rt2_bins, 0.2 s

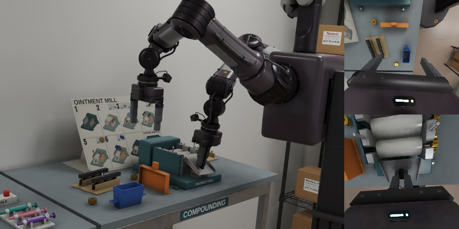R 388 -1 85, 14 5 -99, -19 -98 -7, 12. L 459 272 252, 0 0 -100, -96 27 0, 110. Base. Camera -428 1528 549, 52 -84 -17, -84 -54 8

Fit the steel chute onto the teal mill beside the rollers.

0 127 128 127 128 128 128 235 128 128 128 128 128 128 0 128 128 128
